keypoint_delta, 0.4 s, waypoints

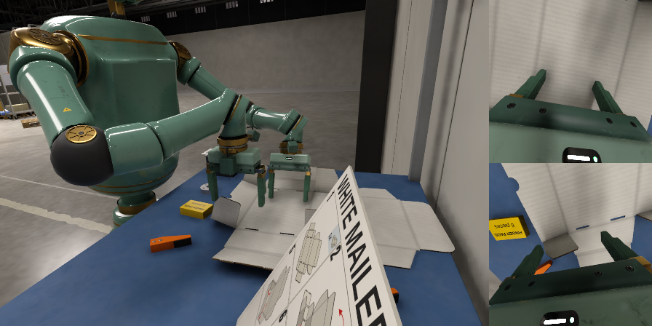R -36 294 598, 0 100 0, 93 0 -36, 110. L 102 360 727, -14 91 -39, -94 0 34, 90. Base. Camera 377, -2 33 94, 100 6 0

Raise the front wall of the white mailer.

R495520577501501500501501500 L499511500494500504502501499 B500500500
